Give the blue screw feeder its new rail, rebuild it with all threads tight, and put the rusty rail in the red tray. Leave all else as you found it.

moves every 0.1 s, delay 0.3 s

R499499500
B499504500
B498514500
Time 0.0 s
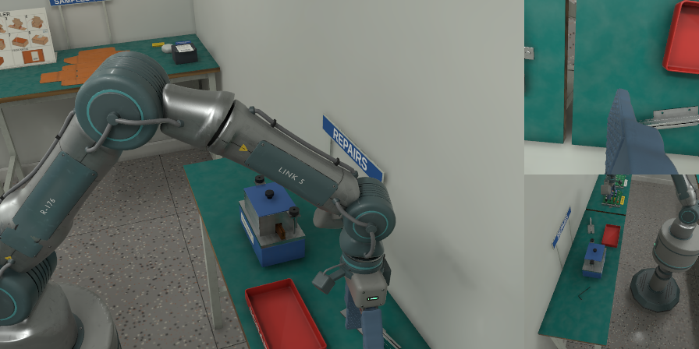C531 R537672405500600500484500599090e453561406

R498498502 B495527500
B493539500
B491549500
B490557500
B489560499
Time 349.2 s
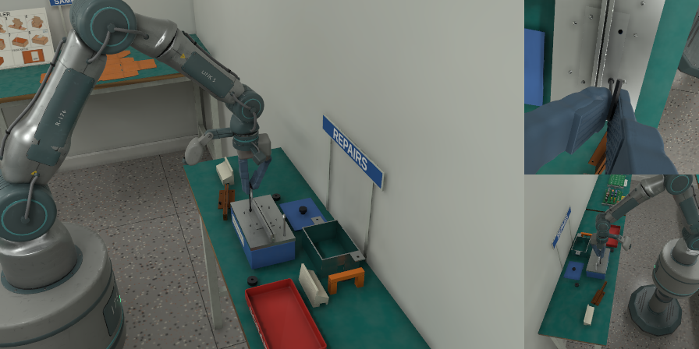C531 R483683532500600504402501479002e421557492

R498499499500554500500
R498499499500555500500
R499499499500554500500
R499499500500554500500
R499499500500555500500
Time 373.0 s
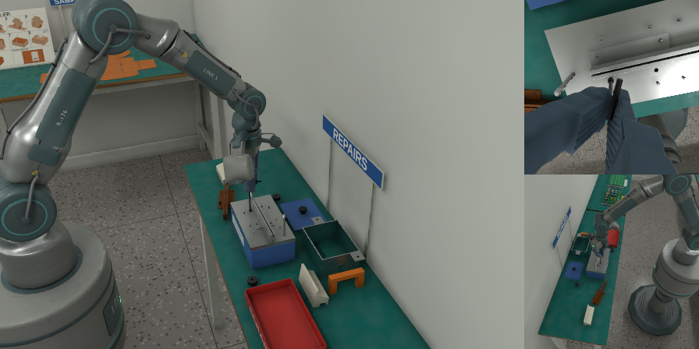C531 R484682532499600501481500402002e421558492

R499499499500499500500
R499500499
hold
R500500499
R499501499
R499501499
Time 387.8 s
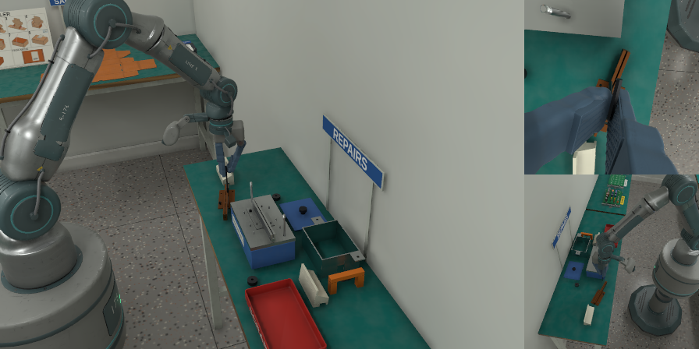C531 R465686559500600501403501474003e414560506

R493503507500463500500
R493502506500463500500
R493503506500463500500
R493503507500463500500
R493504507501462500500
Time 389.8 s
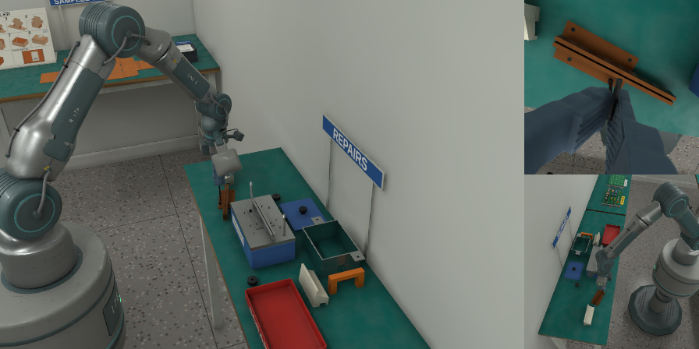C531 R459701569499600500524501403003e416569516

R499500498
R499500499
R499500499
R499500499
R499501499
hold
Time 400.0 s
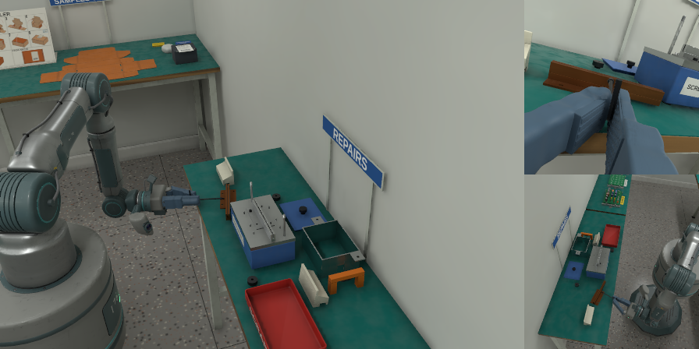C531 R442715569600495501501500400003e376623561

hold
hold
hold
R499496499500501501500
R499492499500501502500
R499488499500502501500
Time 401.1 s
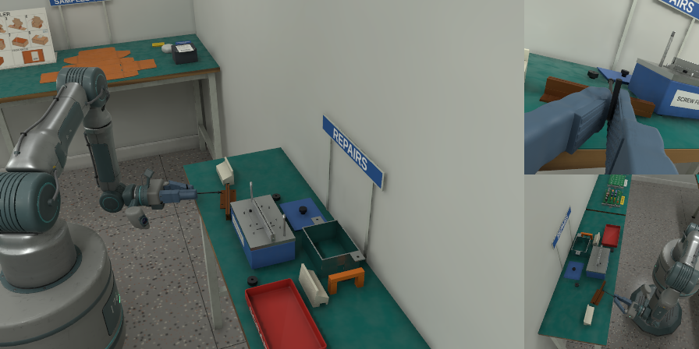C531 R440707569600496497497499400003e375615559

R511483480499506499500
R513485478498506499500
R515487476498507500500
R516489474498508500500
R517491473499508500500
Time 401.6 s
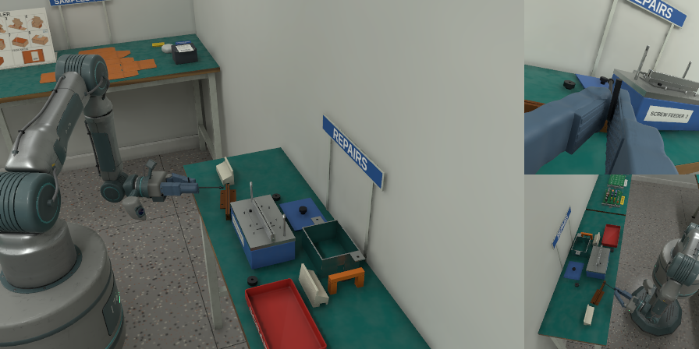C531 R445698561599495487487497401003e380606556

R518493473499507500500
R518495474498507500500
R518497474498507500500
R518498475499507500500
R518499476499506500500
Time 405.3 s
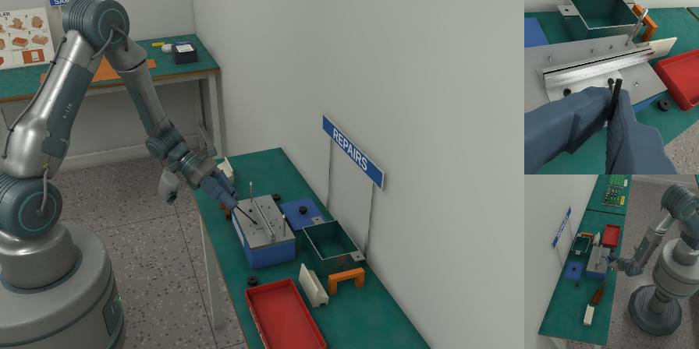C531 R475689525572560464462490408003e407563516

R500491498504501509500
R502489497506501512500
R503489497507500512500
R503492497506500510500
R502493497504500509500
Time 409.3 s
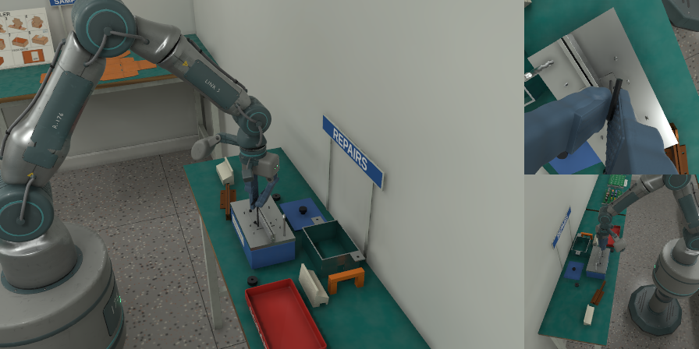C531 R489684516501600502410500544003e423557485

R499493499
R499490499
R498490500
R492493506
R487497512
R490500510
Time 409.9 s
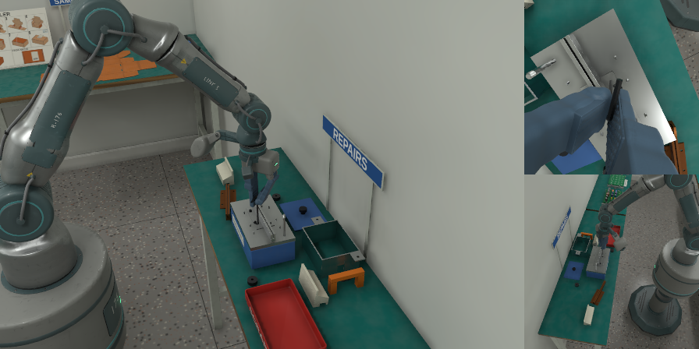C531 R489681516501600502410500544003e421555484

R496501503
hold
hold
R499499499
hold
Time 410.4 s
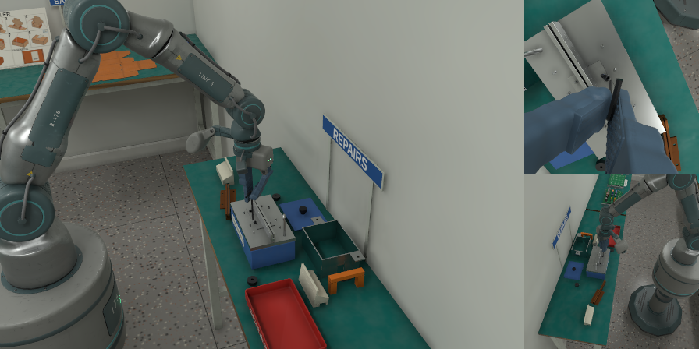C531 R486681519501600502410500544003e420555486

hold
R499499499
R499500499500501500500
R499501499
R499502499
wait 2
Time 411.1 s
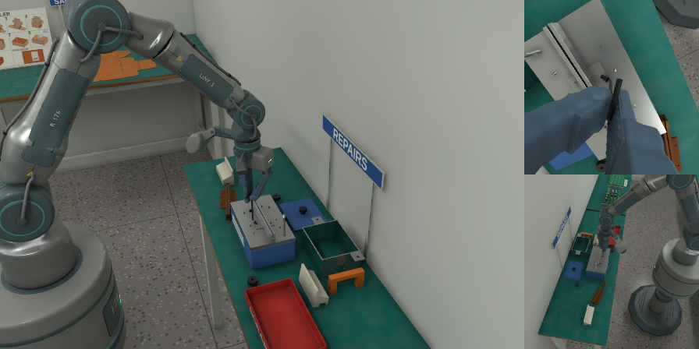C531 R486682519501600502411500545003e420555486

hold
R500500499
R501501498
R501499498
R501498498
R501498498
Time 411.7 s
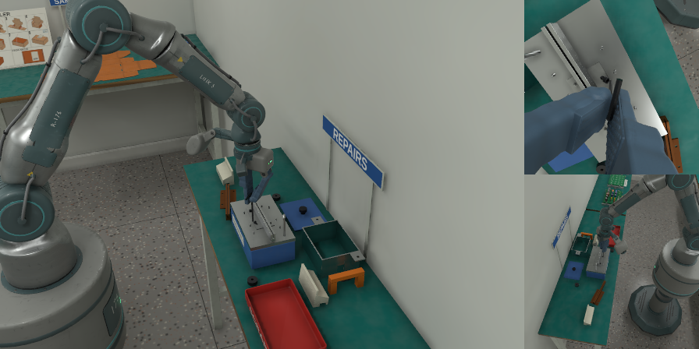C531 R486683519501600502411500545003e421556486

R500497499
R500497499
R500498498
R501498498
R501498498
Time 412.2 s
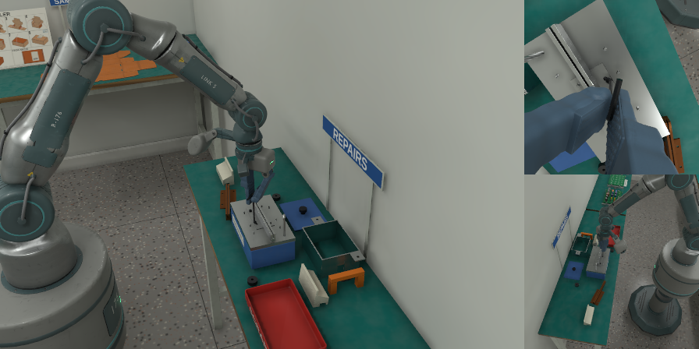C531 R487682519501600502411500545003e421556486

R501498498
hold
R500498498
R501498498
hold
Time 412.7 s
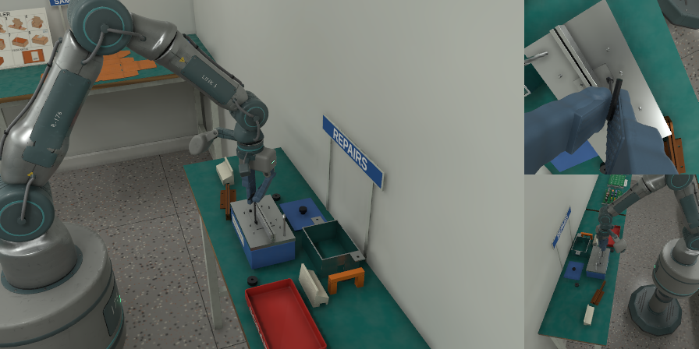C531 R487682518501600502411500545003e421556485

R500499499
R500499499
hold
hold
hold
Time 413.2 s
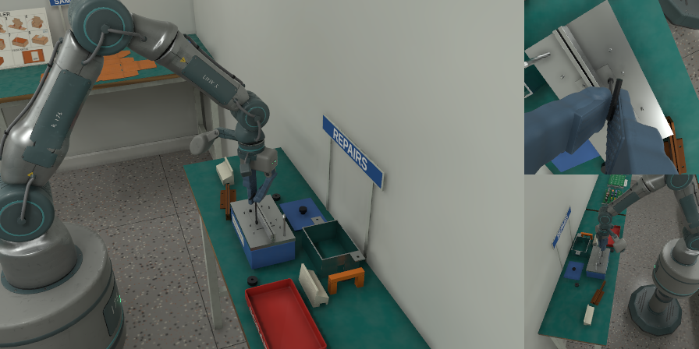C531 R488682518501600502411500545003e422556485

R500498499
R500497499
R499496499
R499495499
hold
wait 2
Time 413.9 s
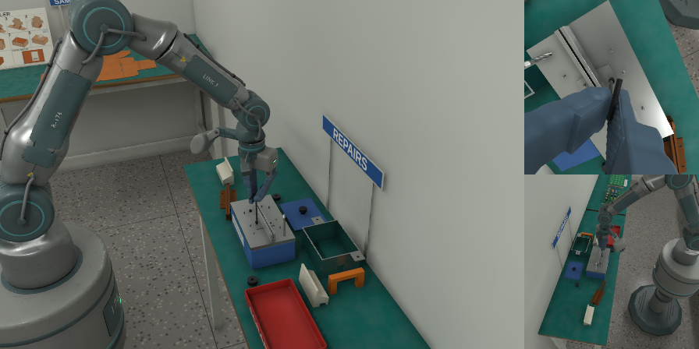C531 R488681518501600502411500545003e421556485

R499483499500492500500
R499470499500484500500
R498474499500475500500
R498488499500467500500
R500495500500464500500
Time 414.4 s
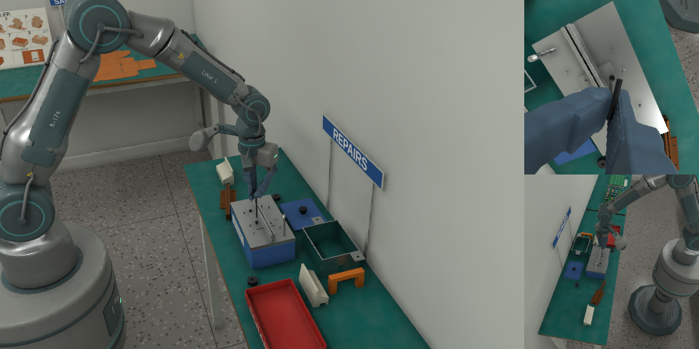C531 R488674518501600502406500534003e418553483

R499497500500464500500
R498498500500464500500
R498498500500464500500
R499498499500464500500
R499499499500464500500
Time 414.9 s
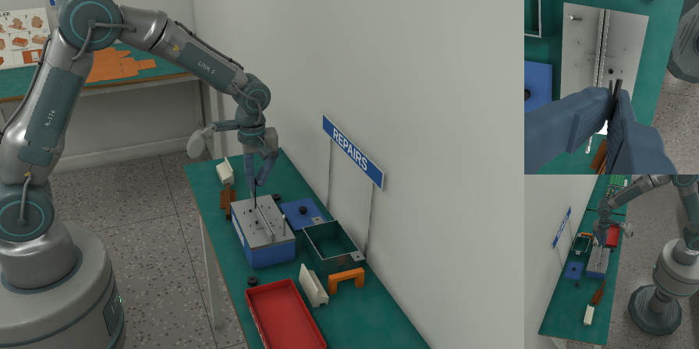C531 R488671518499600502405500469003e417553483

R498501499500464500500
R498504500500465499500
R499512499500470499500
R499519499500477500500
R499514499500488500500
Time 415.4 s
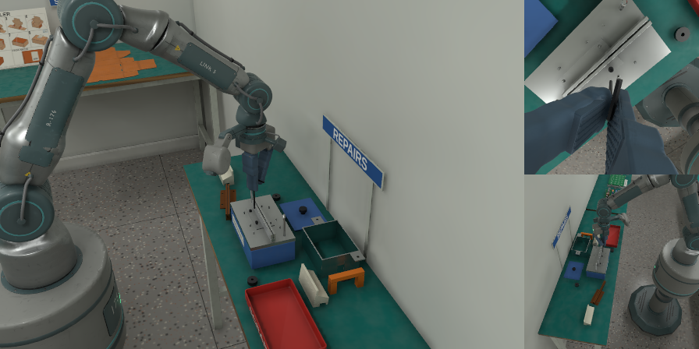C531 R488672519498600501446500416003e418553484

R499504499
hold
hold
R502503499501499500500
R504507498501498500500
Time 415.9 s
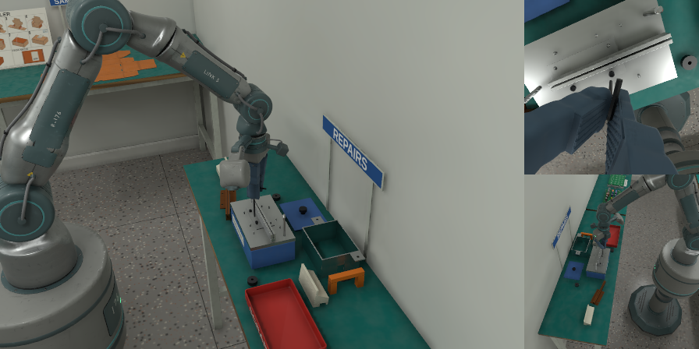C531 R488678518498600501465500406003e420555485

R503507498
R500504499
hold
R499500499
hold
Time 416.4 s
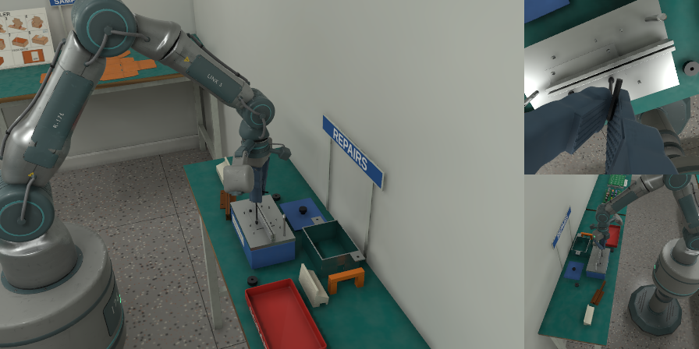C531 R489681518498600501467501406003e423557485

R499499499
hold
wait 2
R499500499
hold
R499500499
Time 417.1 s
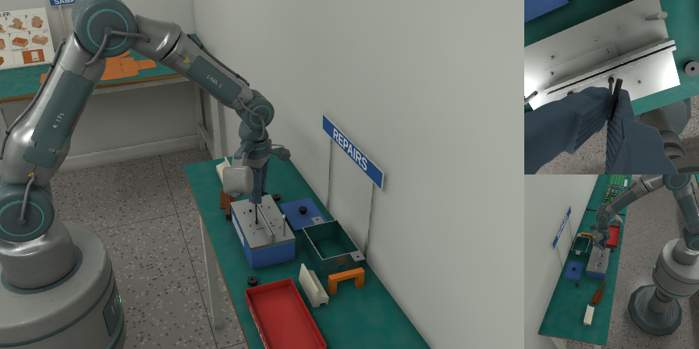C531 R489681518498600501467501406003e423557485

R499500500
R499501500
hold
hold
R499499499
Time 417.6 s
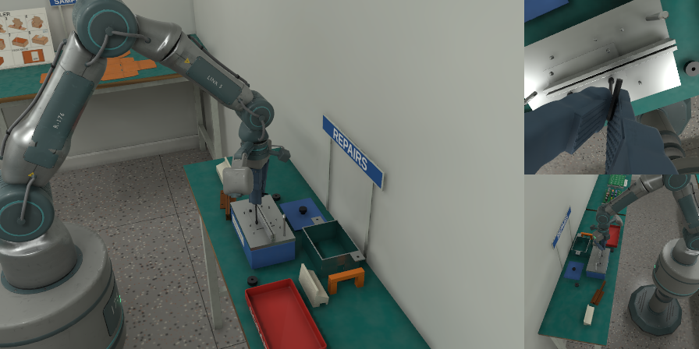C531 R489682518498600501467501406003e423557486

R499497499501503500500
R499497499500515499500
R499497499500528500500
R498498499500533500500
R498499499500531500500
R498499499500519500500
R499499499
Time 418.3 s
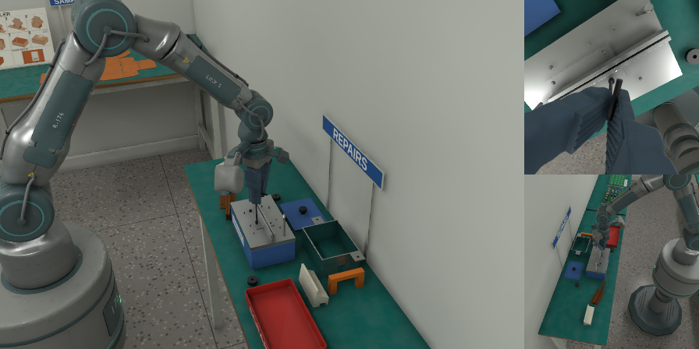C531 R489681518499600502441501419003e422556485

hold
R500500499
R499501499
R499501499
hold
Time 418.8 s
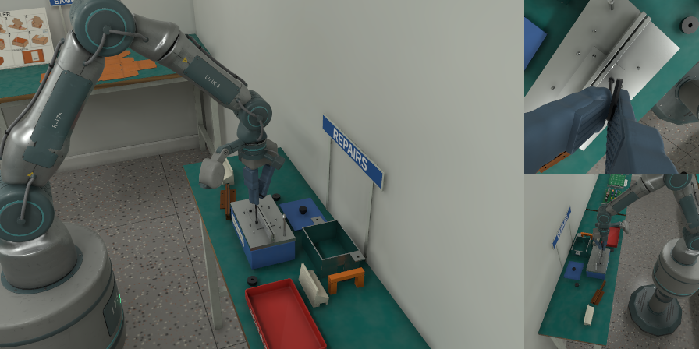C531 R489682518499600502424501435003e422556485

hold
R499499499
R499498499500499500500
R499497499500491500500
R499497499500483500500
R499498499500487500500
R499500499
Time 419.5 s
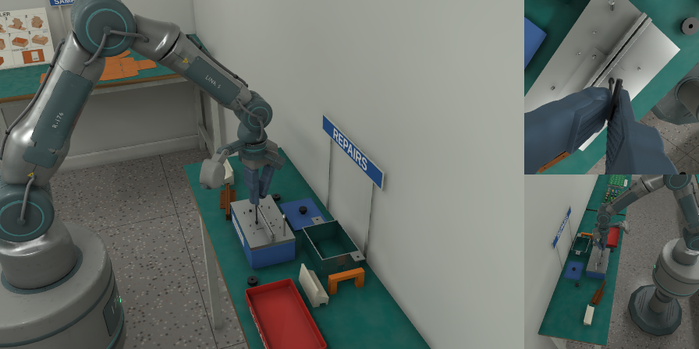C531 R489682518499600502428501430003e422556485

hold
R499500500
R499500500
R499501499
hold
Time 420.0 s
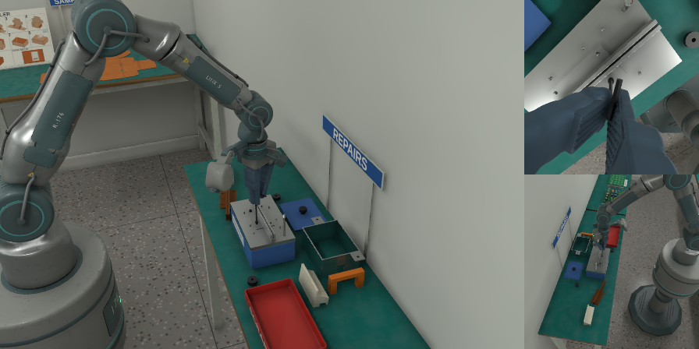C531 R489682518499600502437501423003e423557485

hold
R499500499500502500500
R499499499500511500500
R499499499500520500500
R499499499500524500500
R499499499500525500500
R498499499500525500500
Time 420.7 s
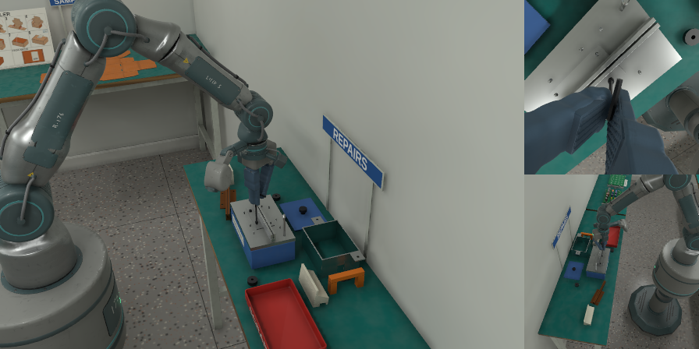C531 R489682518499600502428500430003e423557485

R498499499500524499500
R499499499501524499500
R499499499501525500500
R499499499500525501500
R499500500500524500500
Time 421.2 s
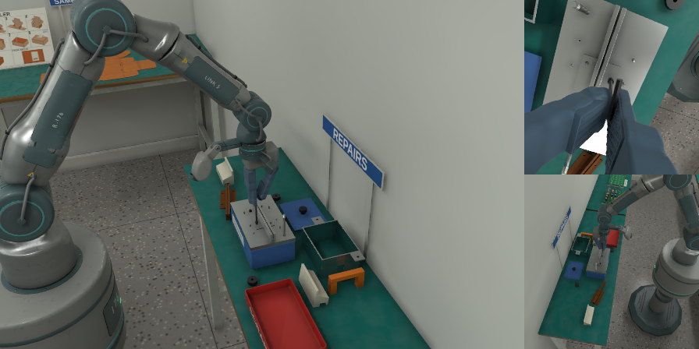C531 R488682518501600502404501471003e422556485

R499500500500524500500
R499499499500522500500
R499499499501509500500
R499499499501494500500
R499499499500487500500
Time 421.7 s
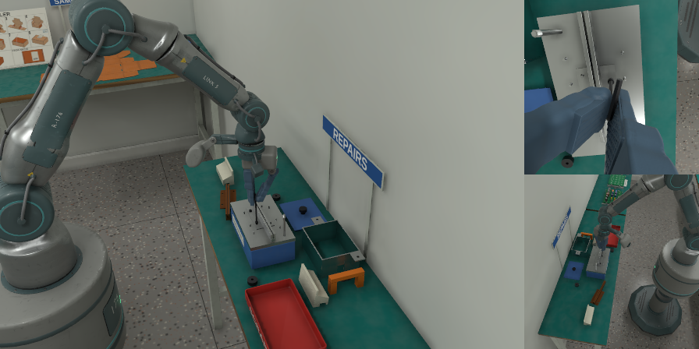C531 R488682518501600501402501517003e422556486

R499499499500488500500
R499499499500493500500
hold
hold
R499499500500524500500
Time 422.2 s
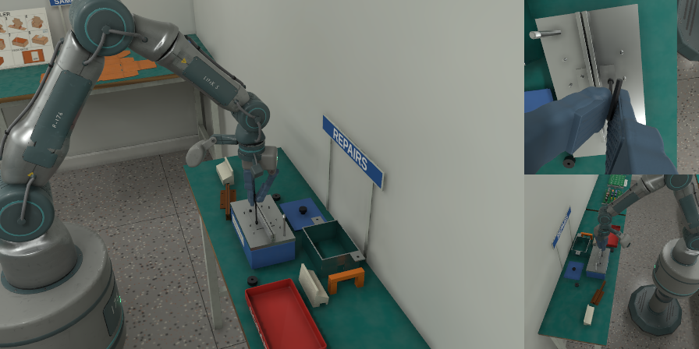C531 R488683518501600502400501507002e422556485

R499499500500549500500
R499499500500557500500
R499499500501557500500
R499499500501558500500
R499499500500558500500
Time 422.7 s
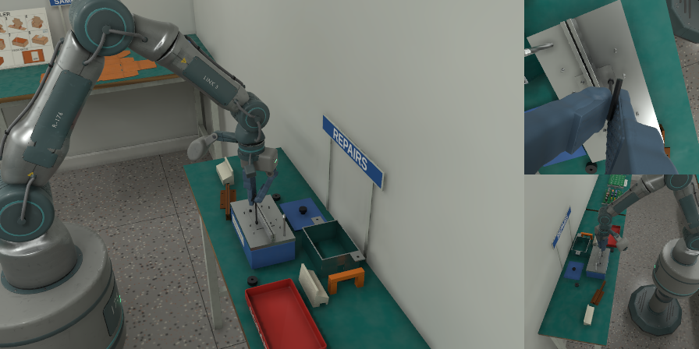C531 R488683518501600501414501551003e422556486

R499499500500558500500
R499499500500558499500
R499499500500558499500
R500499500500558500500
R500499499500558500500
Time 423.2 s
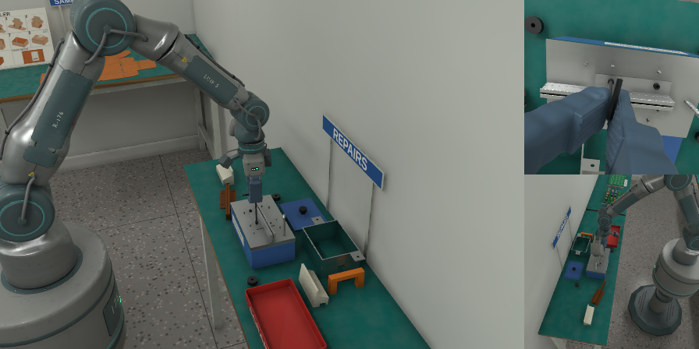C531 R488683519502600499518500598003e422556487

R500499499500558500500
R500499499500558500500
R500499499500558500500
R500499499500558500500
R499499499500558500500
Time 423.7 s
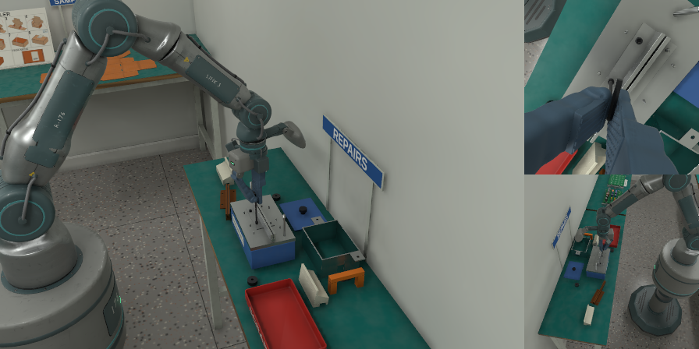C531 R489683519500600498592501539003e423557487

R499499499500557500500
R499499499500553500500
R500499499500534500500
hold
hold
